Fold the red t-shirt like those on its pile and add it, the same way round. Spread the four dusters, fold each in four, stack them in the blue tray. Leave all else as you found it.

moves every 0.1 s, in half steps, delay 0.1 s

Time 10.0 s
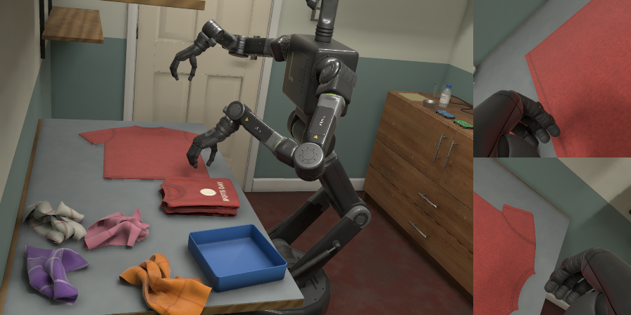C524 R463641750500600500403500477038t515521624i521573625m504573625r488574622l473576609e519616825 L495687645499600500597501523034t515478624i521429625m504428625r488428622l472426609e579654599

L504502500
hold
hold
hold
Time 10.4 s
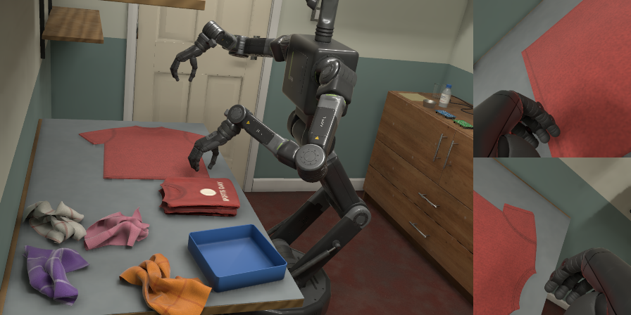C524 R464641750500600500403500477038t515521624i521573625m504573625r488574622l473576609e519616825 L496688645499600500597501523034t515478624i521429625m504428625r488428622l472426609e579654599

hold
R501496498
hold
R503496499
L501498498
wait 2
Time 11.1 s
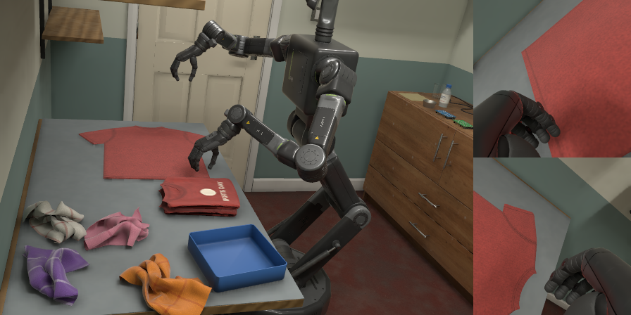C524 R464641750500600500403500477038t515521624i521573625m504573625r488574622l473576609e519616825 L496688645499600500597501523034t515478624i521429625m504428625r488428622l472426609e579654599

hold
R502500497
R508506491496500495500
R517514480489500491500
R526522469483500485500e502504501
R536530459477500480500e503504502
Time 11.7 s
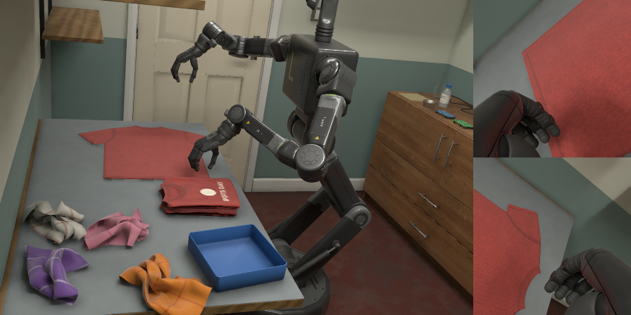C524 R466643747504600495403502477038t515521624i521573625m504573625r488574622l473576609e519617825 L496688645499600500597501523034t515478624i521429625m504428625r488428622l472426609e579654599

R546536450472502472500e503506502
R558538441465504465500e506510501
R570538432460506458500e508514502
R579534429456510448500e508514502
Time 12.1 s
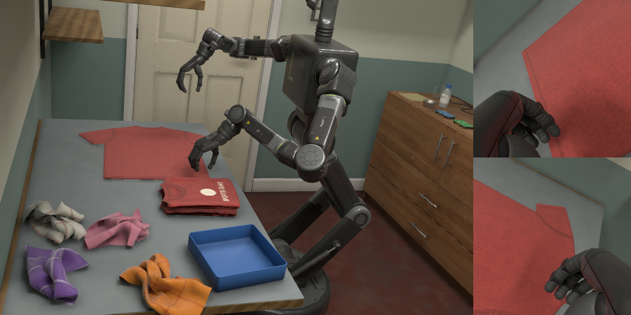C524 R477650735524593474405518476038t515521624i521573625m504573625r488574622l473576609e520619825 L496688645499600500597501523034t515478624i521429625m504428625r488428622l472426609e579654599

R589530425452516439500e510516503
R592520427451524429500e513518505
R595508426451530418500e513518505
R590496430452536409500e514520504
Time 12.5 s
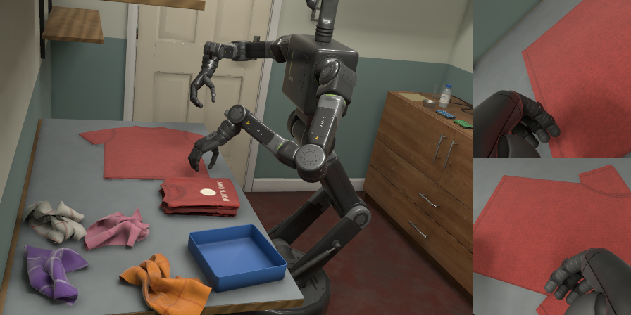C524 R496655719553561442417550477038t515521624i521573625m504573625r488574622l473576609e522622826 L496688645499600500597501523034t515478624i521429625m504428625r488428622l472426609e579654599

R580488436455544399500e516520505
R560484445458552389500e518520506
R541484454463558378500e519522507
R516490465468564370500e520522505
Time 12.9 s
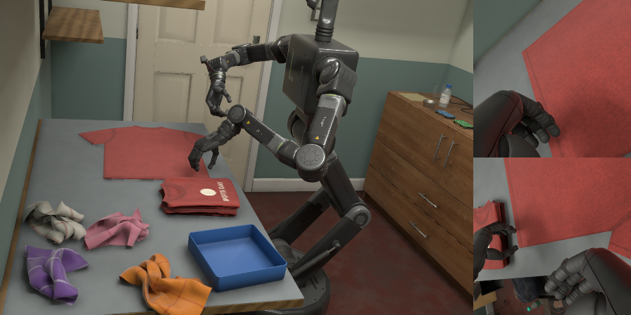C524 R509651707555506417453585475038t515521624i521573625m504573625r488574622l473576609e524625826 L496688645499600500597501523034t515478624i521429625m504428625r488428622l472426609e579654599

R486490473473570365500e519520504
R452484479474574371500e510516499
R427474487474572380500
R414472496469568387500
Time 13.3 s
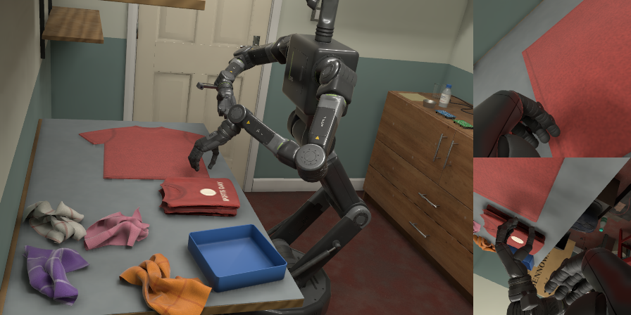C524 R502646700481460410529585457038t515521624i521573625m504573625r488574622l473576609e527629827 L496688645499600500597501523034t515478624i521429625m504428625r488428622l472426609e579654599

R415480506467564390500
R422496514465562391500e496512491 L500498500
R430510524464562393500e494510490
R443522529461560393500e494510490
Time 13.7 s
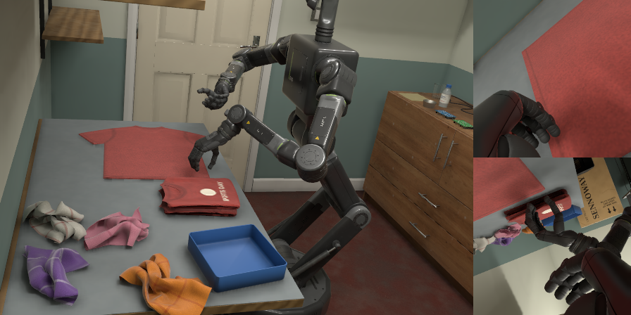C524 R483644703421483441551535421038t515521624i521573625m504573625r488574622l473576609e526631824 L496688645499600500597501523034t515478624i521429625m504428625r488428622l472426609e579654599

R457534533462560396500e494512490
R470542536460560399500e494510490
R482550538461560405500e496510491
R494552538462562410500e496508491
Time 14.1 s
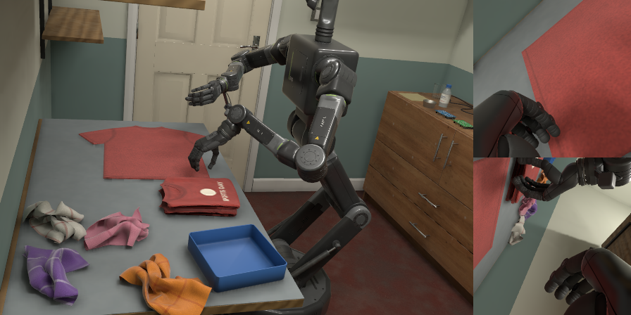C524 R474654711410536476518482403038t515521624i521573625m504573625r488574622l473576609e525633823 L496688645499600500597501523034t515478624i521429625m504428625r488428622l472426609e579654599

R506554536466562417500e494508490
R515552534469560423500e494508490
R522550534472560430500e493508491
R526544534477558437500e493506491
